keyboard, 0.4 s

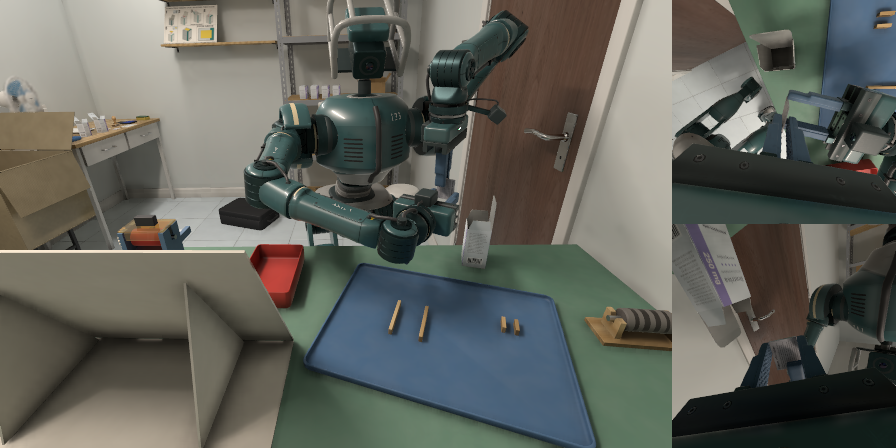R 216 266 660, 58 -4 81, -81 0 59, 36. L 213 231 671, 5 99 9, -59 10 -80, 8. Base. Camera 424, -1 44 90, 100 3 0

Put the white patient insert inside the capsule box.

R> x4 L> x4
